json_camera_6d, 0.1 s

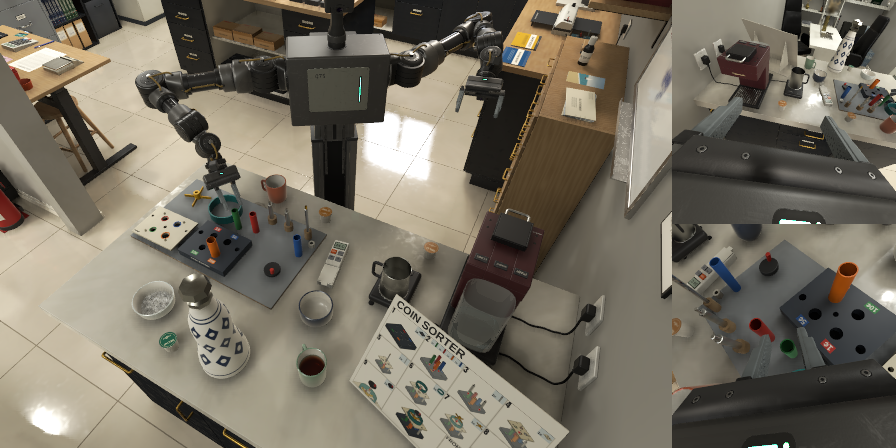R -344 -65 1358, 37 92 12, -86 39 -34, 37. L 455 -367 1313, -34 89 -31, -91 -24 32, 110. Base. Camera 1090, 0 -67 -74
{"right": {"position": [-0.344, -0.065, 1.358], "rotation": [0.363, -0.023, -0.932, -0.857, 0.385, -0.343], "gripper": 0.037}, "left": {"position": [0.455, -0.367, 1.313], "rotation": [-0.213, -0.395, -0.894, -0.915, -0.240, 0.324], "gripper": 0.110}, "base": [0.000, 0.000, 0.000]}

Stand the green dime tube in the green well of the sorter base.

{"right": {"position": [-0.344, -0.054, 1.369], "rotation": [0.362, -0.022, -0.932, -0.857, 0.386, -0.342], "gripper": 0.037}, "left": {"position": [0.455, -0.366, 1.313], "rotation": [-0.213, -0.395, -0.894, -0.915, -0.240, 0.324], "gripper": 0.110}, "base": [0.000, 0.000, 0.000]}
